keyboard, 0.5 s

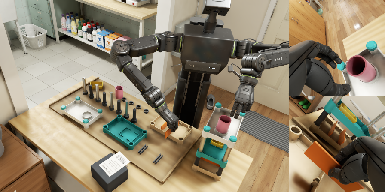R 190 869 882, 13 99 -9, 82 -16 -55, 0, tips 13 33 104, 19 44 105, 5 43 105, -8 35 48, -18 35 43. L 392 616 735, 0 100 0, 38 0 92, 40, tips 13 -13 104, 20 -65 105, 5 -66 106, -9 -34 56, -18 -33 50. Base. Camera 1796, 3 61 80, 100 -6 0

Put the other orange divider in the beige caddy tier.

R> d19 f10 w34
